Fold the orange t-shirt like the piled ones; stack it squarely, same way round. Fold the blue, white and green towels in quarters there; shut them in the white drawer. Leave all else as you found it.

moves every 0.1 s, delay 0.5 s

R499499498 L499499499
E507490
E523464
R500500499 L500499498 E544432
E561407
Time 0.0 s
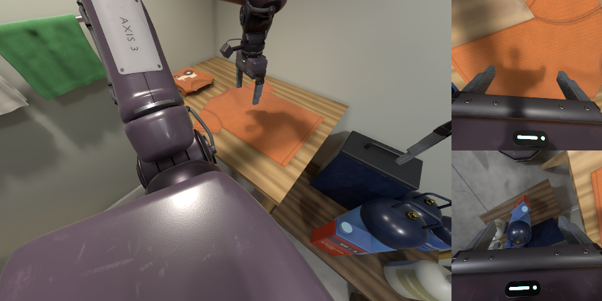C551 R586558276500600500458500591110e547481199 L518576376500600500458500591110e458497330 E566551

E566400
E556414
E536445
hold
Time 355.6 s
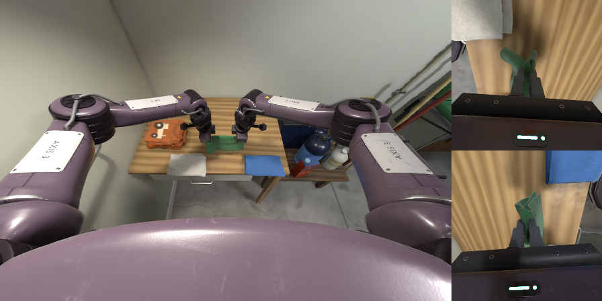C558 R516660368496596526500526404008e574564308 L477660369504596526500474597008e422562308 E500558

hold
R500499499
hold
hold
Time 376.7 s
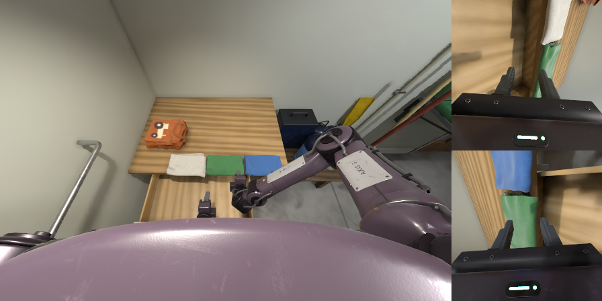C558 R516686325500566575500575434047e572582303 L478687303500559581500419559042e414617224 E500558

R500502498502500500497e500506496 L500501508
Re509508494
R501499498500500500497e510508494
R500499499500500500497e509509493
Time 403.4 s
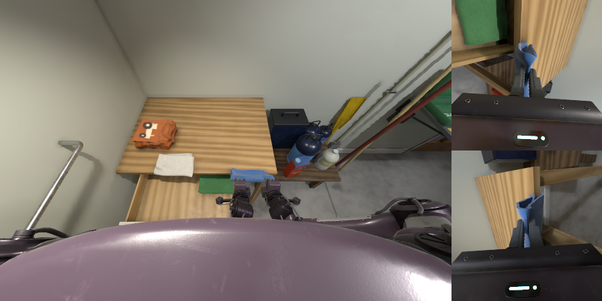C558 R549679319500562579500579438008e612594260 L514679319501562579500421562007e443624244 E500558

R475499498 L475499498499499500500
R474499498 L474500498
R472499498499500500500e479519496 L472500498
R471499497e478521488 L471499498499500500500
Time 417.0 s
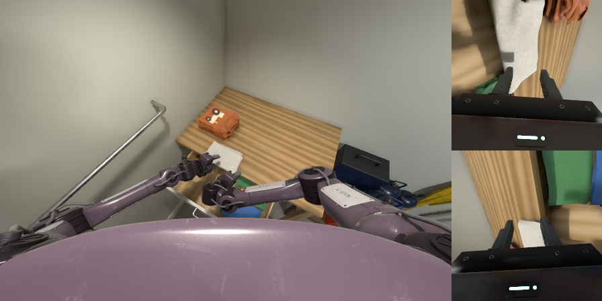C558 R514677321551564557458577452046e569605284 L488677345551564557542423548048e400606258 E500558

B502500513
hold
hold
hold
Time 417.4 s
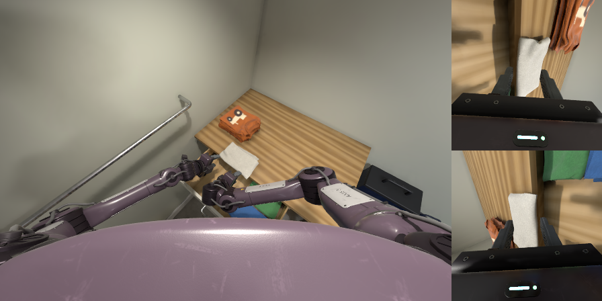C558 R514677322551564557458577452046e568605285 L488677345551564557542423548048e400606257 E500558

hold
hold
hold
R503503500501500499503 L503503500501500499503
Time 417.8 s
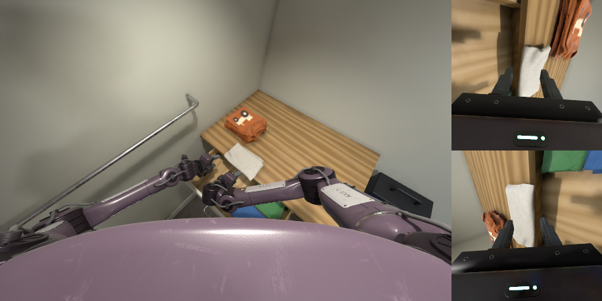C558 R514677322551564557458577452046e567605286 L488677345551564557542423548048e399606256 E500558

R506507501502501499505 L507507501502501499504
R507510502502501499500 L509509501502501499500
R508511502502501498507 L509510504502500499506
R509512503502501498500 L511511504502501498500
R510512505 L511512505
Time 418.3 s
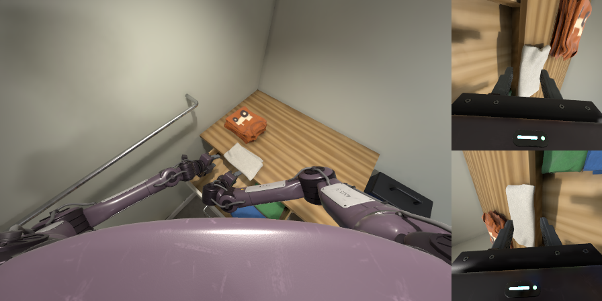C558 R514677322551564557458577452046e567605286 L488677345551564557542423548048e399606256 E500558

R511512506501500499500 L511512506501500499500
R511512507 L512512508
R511512508501500500500 L511512509501500500500
R512512510 L511511510
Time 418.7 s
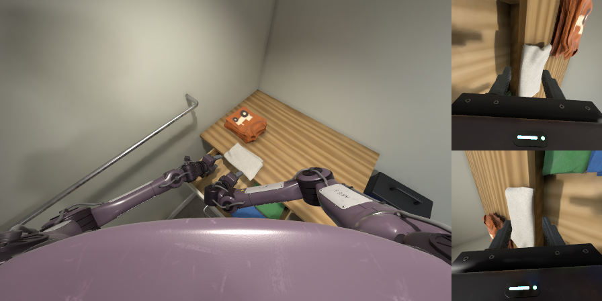C558 R517682323553561559459579455053e566606285 L491682347553561559541421545054e403609257 E500558

R512511510 L511510510
R511509510 L511509510
R511509509 L510509508
R510508508 L509508508
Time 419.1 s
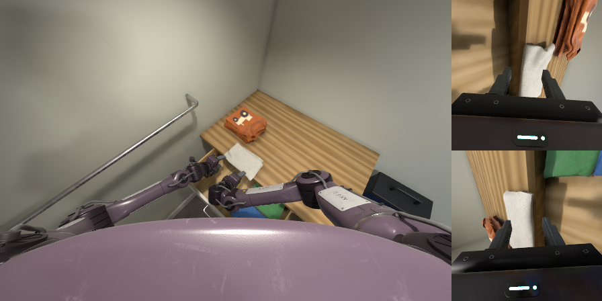C558 R522688327555559559460581456053e566608283 L496688351555559559540419543054e412613261 E500558

R508507507 L508506507
R506506505 L506505505
R503503502 L504502502
L501500500
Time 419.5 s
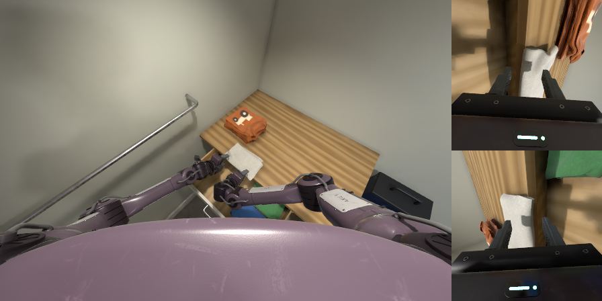C558 R526692331555559560460581457053e566609282 L500693355555559560540419543054e418614264 E500558

hold
R500499499500500500460 L500499499500500500460
R500499500500500500460 L500499499500500500460
R501499500500500500460 L500499499500500500460
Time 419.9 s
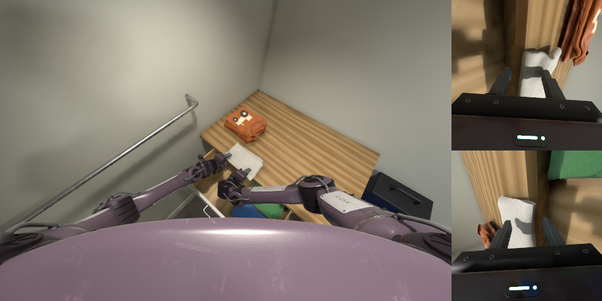C558 R530696334555559560460581457053e567610280 L504696358555559560540419543054e424615267 E500558

R500499499
R500499499500500500460
R500499499500500500468 L500499499500500500460
hold
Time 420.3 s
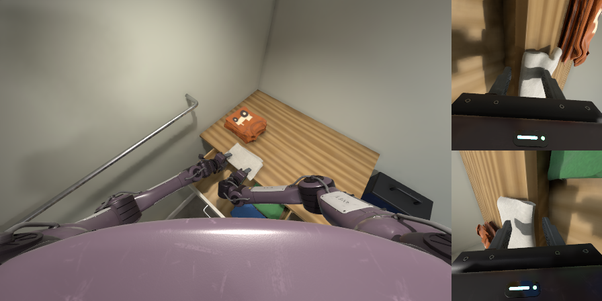C558 R530696335555559560460581457053e567610281 L504696359555559560540419543054e424615268 E500558

hold
hold
hold
hold
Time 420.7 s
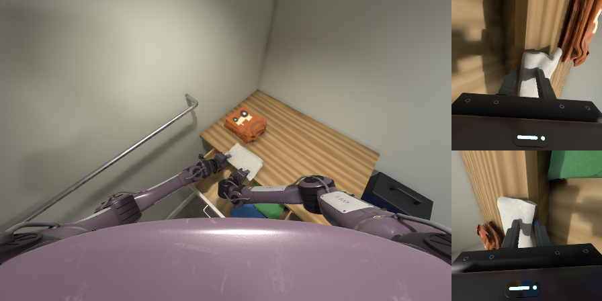C558 R530696335555559559460581457018e567610281 L504696359555559560540419543026e424615268 E500558

hold
R499497498 L499498497
R499493497 L498494497
R499491496 L498492497
R498490496 L497490497
R497489496 L497488496
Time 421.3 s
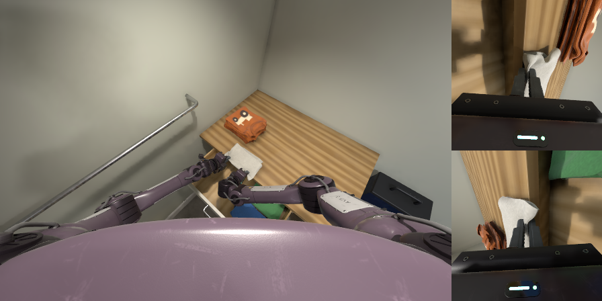C558 R530696335555559559460581457007e567609281 L504696359555558560540419543007e424615268 E500558

R497489495 L497488495
R495489494 L496488494
R494488493 L493488493
R492488492 L492489492
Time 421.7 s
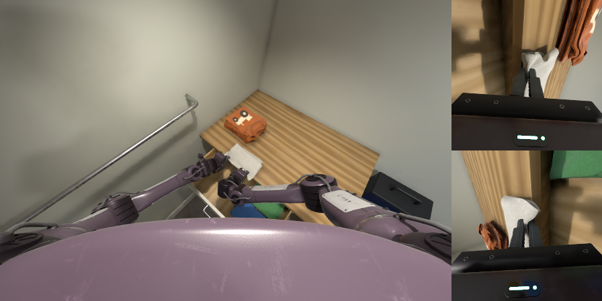C558 R529693334554559559460581456007e569608282 L503693358555559559540419544007e421614266 E500558

R491489491500501500500 L491489491500500500500
R489491490 L490490491
R489493490500500500500 L489493490500500501500
R489496490499500501500 L488497489499500501500
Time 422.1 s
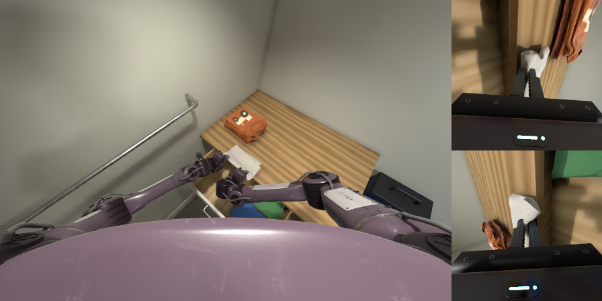C558 R527689332555559559460581456007e570607283 L502689356555559559540419543007e417614265 E500558

R488498489 L488499489499500501500
R487500488499500501500 L487499489499501501500
R486500489499500502500 L486499488499500501500
R486500489498500502500 L486500489498500501500
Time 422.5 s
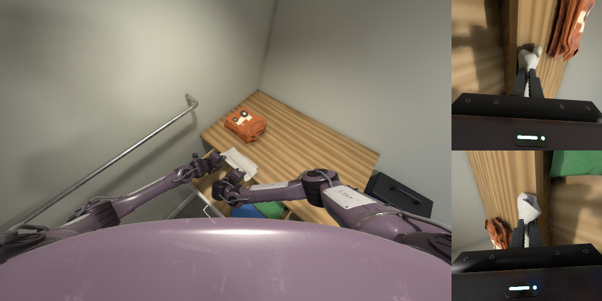C558 R523685329555560559459580456007e569606285 L498684353554560559540420544007e411612262 E500558

R487500490 L488500491499500501500
R491500493499500501500 L491500494499500501500
R494501496 L493501496
R497504498 L497503498
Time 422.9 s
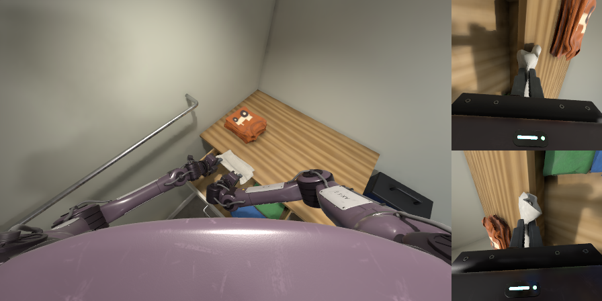C558 R518684324554561558458579455007e566607284 L492684348554562558542421545007e405610259 E500558

R498507499 L498507499
R499509499 L499509500500500501500
R499510499 L499510500
R500511500 L500510500
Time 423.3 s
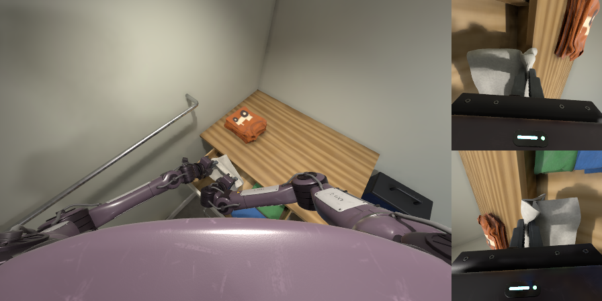C558 R512684321553564556457577453007e562609283 L487684345552564557543423547007e401608256 E500558

R500510500 L500509499
R500505499 L500506499
hold
hold
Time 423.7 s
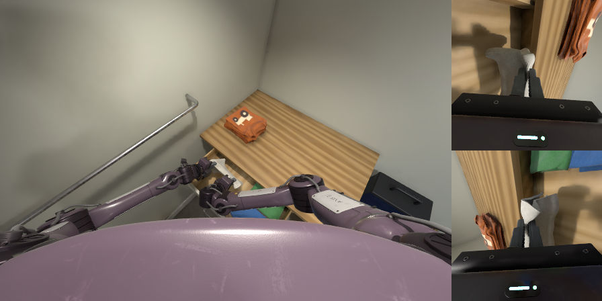C558 R511687320552564556456577453007e560610281 L485687344552564556544423547007e401608256 E500558

hold
hold
hold
hold
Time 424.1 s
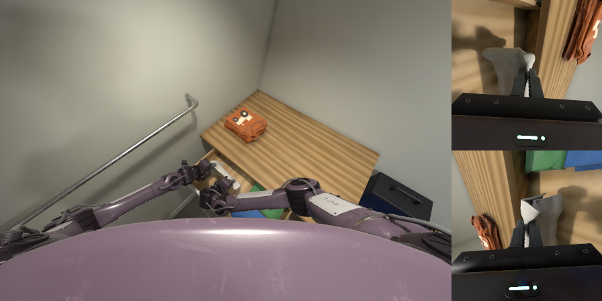C558 R510691321552564556456577453007e558611280 L485691345552564556544423547007e403609256 E500558

R501500499
hold
hold
hold
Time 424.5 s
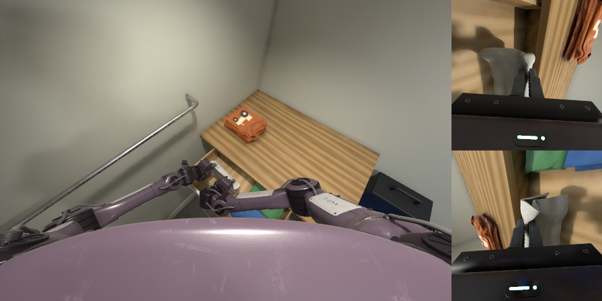C558 R510691321552564556456577453007e558611280 L485691344552564556544423547007e403609257 E500558

hold
hold
hold
hold
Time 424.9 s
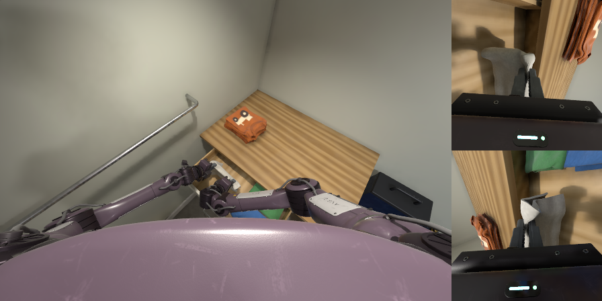C558 R510691321552564556456577453007e558611279 L485691344552564556544423547007e403609257 E500558

hold
hold
hold
hold
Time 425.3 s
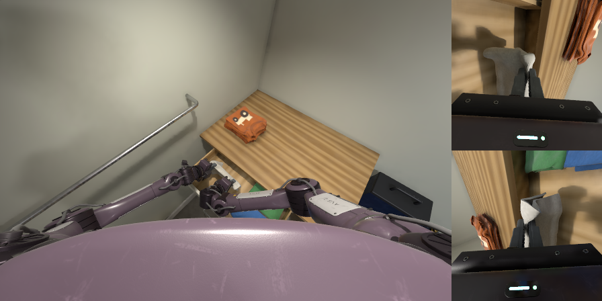C558 R510691321552564556456577453007e558611279 L485691344552564556544423547007e403609257 E500558

hold
hold
hold
hold
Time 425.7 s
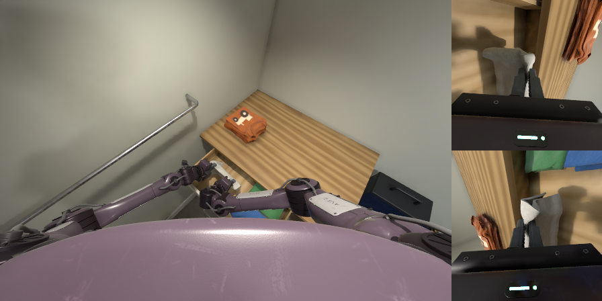C558 R510691321552564556456577453007e558611279 L485691344552564556544423547007e403609257 E500558

hold
hold
hold
hold
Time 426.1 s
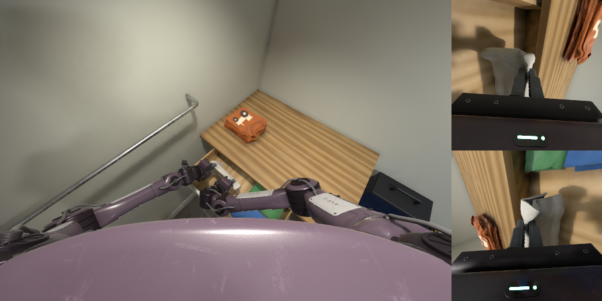C558 R510691321552564556456577453007e558611279 L485691344552564556544423547007e403609257 E500558

hold
hold
hold
hold
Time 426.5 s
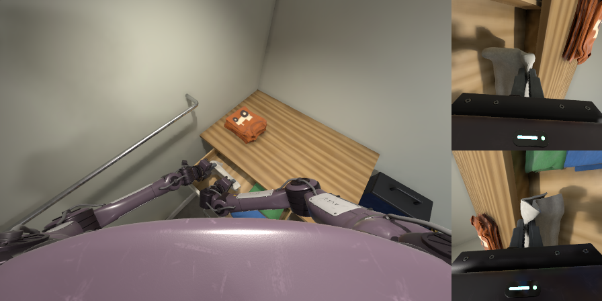C558 R510691321552564556456577453007e558611279 L485691344552564556544423547007e403609257 E500558

hold
hold
hold
hold
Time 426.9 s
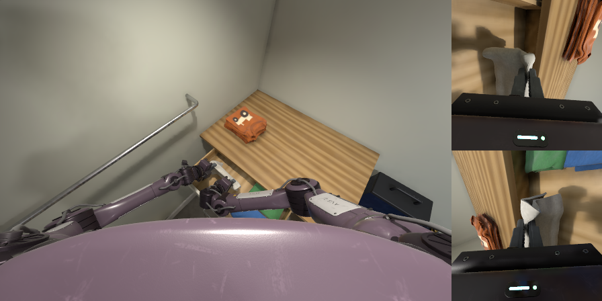C558 R510691321552564556456577453007e558611279 L485691344552564556544423547007e403609257 E500558

hold
hold
hold
hold
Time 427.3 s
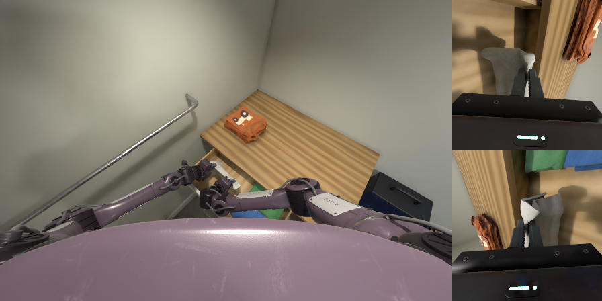C558 R510691321552564556456577453007e558611279 L485691344552564556544423547007e403609257 E500558

hold
R505501503 L505501503
R509503508 L509503508501500499500
R512506511501500500500 L512505511
R514507512 L513507512
R514508513501500499500 L514508513501500500500
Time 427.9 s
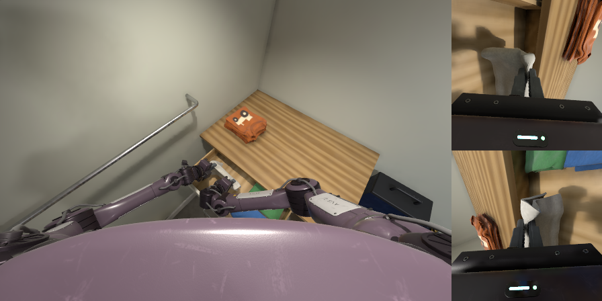C558 R510691321552564556456577453007e558611279 L485691344552564556544423547007e403609257 E500558

R514509513 L514509513
R513510512 L513509513
R513510511 L512509511
R511509509 L510509509
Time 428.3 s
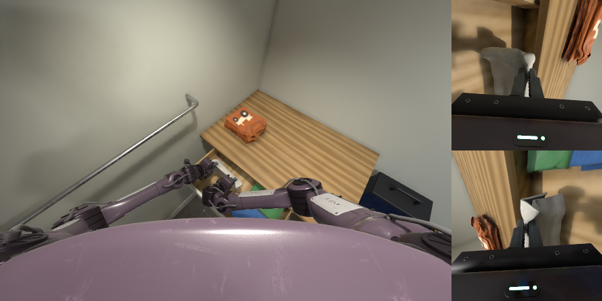C558 R513693324552564556456577453007e559611280 L488693348553563557543423547007e407611259 E500558

R508508507 L507508507
R502507501499500501500 L502506501499500501500
R496506495498500503500 L496506495498500502500
R494506492497500503500 L493507492497500503500
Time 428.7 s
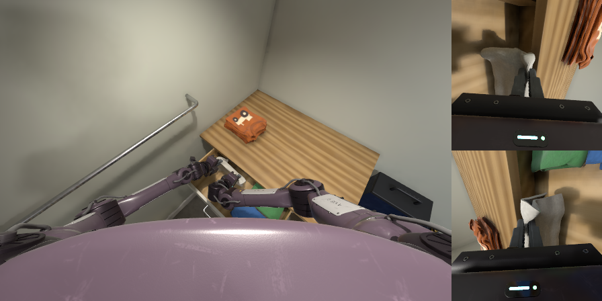C558 R520698331553563557457578454007e560612278 L494698355553563557543422546007e418614265 E500558

R493507491496500503500 L493508491496500504500
R492509491496500504500 L493508491496500504500
R492509490496500505500 L492509490496500504500
R492509489495499505500 L491509489495500505500
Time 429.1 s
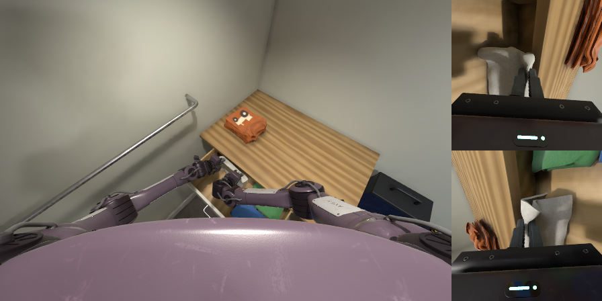C558 R522701333553564556457577454007e560613277 L496701357552564557543423547007e422614267 E500558

R491509489494499505500 L491509489494500506500
R491509488494500506500 L491508489494500506500
R490509488494500506500 L490508488494500506500
R490509488494500506500 L489509488494500506500
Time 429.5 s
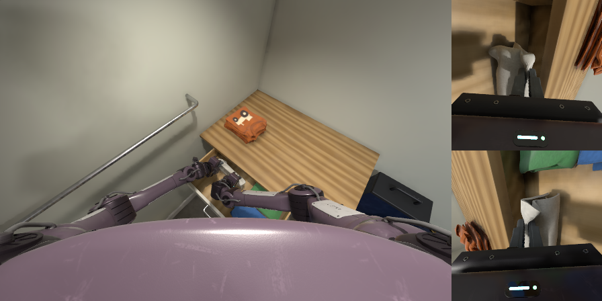C558 R519705330549569553453572450007e559614275 L493705354549569553547428551006e421614267 E500558

R490508488493500507500 L489509488493500506500
R490508488493500507500 L490509488493500506500
R491509488493500507500 L491508489493500507500
R491509489493500507500 L491508489493500507500
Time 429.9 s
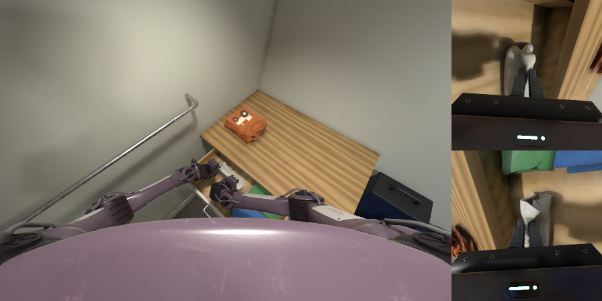C558 R515709326543577547448564444007e559616271 L489709349543577547552436556006e419613267 E500558

R491508489493500506500 L492508489493500507500
R492508490493500506500 L492509490493500507500
R492508490493500507500 L492508491493500507500
R493508491493500507500 L493507491493500506500
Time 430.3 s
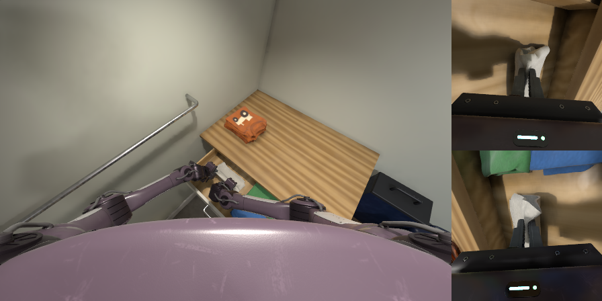C558 R510713321536585539443553438007e559618266 L484714344537584540557446562006e418613267 E500558

R494507492494500506500 L494507491493500506500
R494507491494500506500 L494507492493500506500
R494506492494500506500 L495505493494500506500
R495505493494500506500 L495505493495500506500
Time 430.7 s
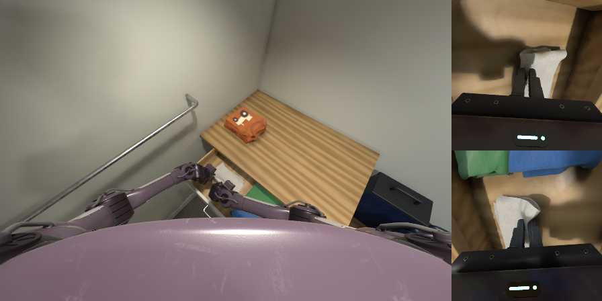C558 R506718316527592529438539432007e558621261 L480718340527592529562460567006e421613270 E500558

R496505494495500505500 L495505493495500505500
R497504495495500504500 L496504495495500504500
R497504495496500504500 L496503496496500504500
R498503496497500503500 L498501497497500503500
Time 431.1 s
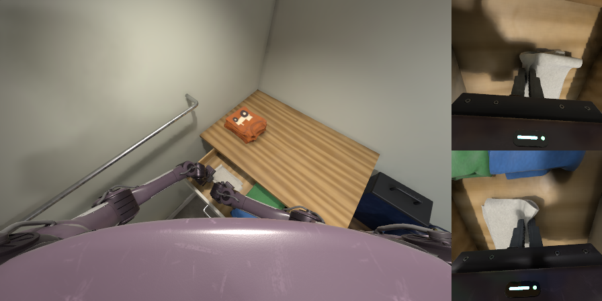C558 R502722312518596520435527429007e556622257 L477722336519596520565473571006e424612272 E500558

hold
hold
R500500498500500500510 L499500498500500500510
R501500499500500500519 L499500498500500500520
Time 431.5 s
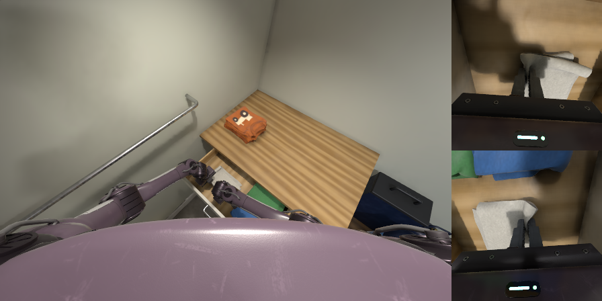C558 R501723311513598514433519428007e555622256 L475724334513598514567481572006e427612274 E500558

R501499499 L499499498
R501497499499500500521 L500497498500500501522
R500494498 L500493498
R500488498500500501509 L500488498
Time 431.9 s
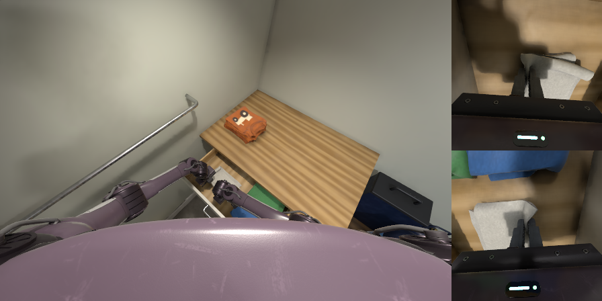C558 R500724310510599512433516428007e554622256 L475724334511599511567484572006e428612275 E500558

R499482497 L499482498
R499478498 L499478497500500500504
R500474499501500499500 L500473498501500499500
R501470499501500498504 L500470499
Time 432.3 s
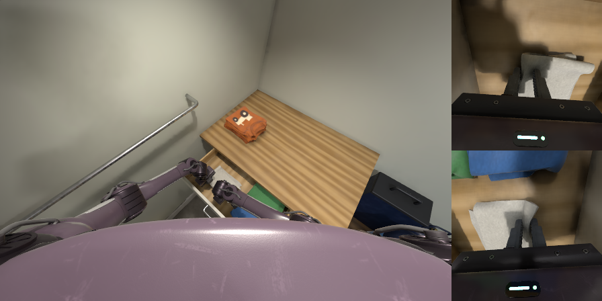C558 R500723310511599512433516428021e555622255 L474723334511599512567484572028e427612275 E500558

R501468498502500497500 L501468498502500498500
R503470497503500497500 L503469497503500497500
R503473496504500497500 L502473496503500497500
R502478496503500497500 L502477496503500497503
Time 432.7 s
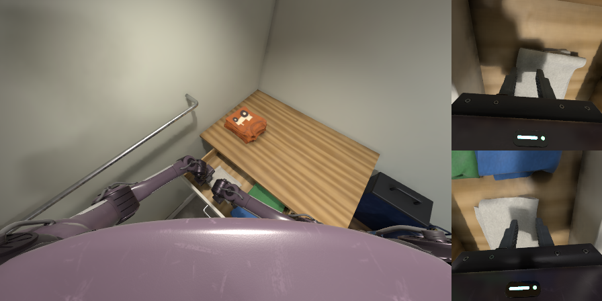C558 R499716309510599512433515427030e559623253 L474716333511599512567484572032e422611273 E500558

R501487497 L501487497
hold
hold
hold
